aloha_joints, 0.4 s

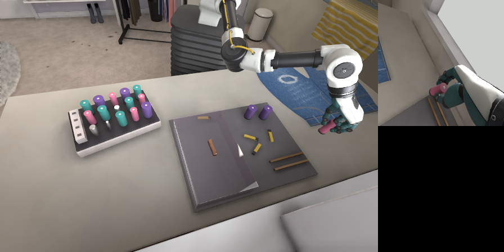R joints 35 64 80 51 -76 15, 506 -647 168, 0 0 -100, 91 -42 0, 17, tips 15 31 124, 24 64 125, 6 62 125, -10 43 56, -22 42 51. Torso joints 227. Base. Camera 76 -1105 621, -7 57 -82, 97 23 8
[0.611, 1.122, 1.402, 0.884, -1.331, 0.261, 0.18, 0.015, 0.031, 0.124, 0.024, 0.064, 0.125, 0.006, 0.062, 0.125, -0.010, 0.043, 0.056, -0.022, 0.042, 0.051, 0.227, 0.000, 0.000, 0.000]

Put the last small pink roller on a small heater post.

[0.607, 1.127, 1.404, 0.889, -1.328, 0.263, 0.03, 0.016, 0.048, 0.119, 0.023, 0.056, 0.123, 0.005, 0.053, 0.121, -0.010, 0.042, 0.056, -0.021, 0.042, 0.051, 0.227, -0.001, 0.000, -0.017]
